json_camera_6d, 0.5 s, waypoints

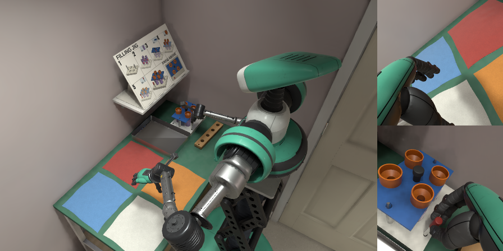R 27 -32 1704, -28 61 74, 36 -64 68, 6, tips 15 36 124, 24 56 125, 6 56 125, -10 43 56, -22 42 51. L -178 268 1250, -1 71 70, 86 36 -36, 96, tips 15 12 123, 21 -106 124, 4 -106 125, -13 -107 122, -28 -104 102. Base. Camera 1273, 1 -71 -70
{"right": {"position": [0.027, -0.032, 1.704], "rotation": [-0.888, -0.457, 0.039, 0.360, -0.643, 0.676], "gripper": 0.006, "thumb": [0.015, 0.036, 0.124], "index": [0.024, 0.056, 0.125], "middle": [0.006, 0.056, 0.125], "ring": [-0.010, 0.043, 0.056], "little": [-0.022, 0.042, 0.051]}, "left": {"position": [-0.178, 0.268, 1.250], "rotation": [0.513, -0.600, 0.614, 0.858, 0.364, -0.362], "gripper": 0.096, "thumb": [0.015, 0.012, 0.123], "index": [0.021, -0.106, 0.124], "middle": [0.004, -0.106, 0.125], "ring": [-0.013, -0.107, 0.122], "little": [-0.028, -0.104, 0.102]}, "base": [0.000, 0.000, 0.000]}

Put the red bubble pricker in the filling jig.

{"right": {"position": [0.025, -0.031, 1.705], "rotation": [-0.889, -0.457, 0.037, 0.359, -0.643, 0.676], "gripper": 0.000, "thumb": [0.016, 0.049, 0.120], "index": [0.022, 0.049, 0.122], "middle": [0.006, 0.048, 0.122], "ring": [-0.010, 0.044, 0.055], "little": [-0.022, 0.042, 0.051]}, "left": {"position": [-0.178, 0.268, 1.249], "rotation": [0.513, -0.597, 0.616, 0.858, 0.366, -0.360], "gripper": 0.096, "thumb": [0.015, 0.012, 0.123], "index": [0.021, -0.106, 0.124], "middle": [0.004, -0.106, 0.125], "ring": [-0.013, -0.107, 0.122], "little": [-0.028, -0.104, 0.102]}, "base": [0.000, 0.000, 0.000]}
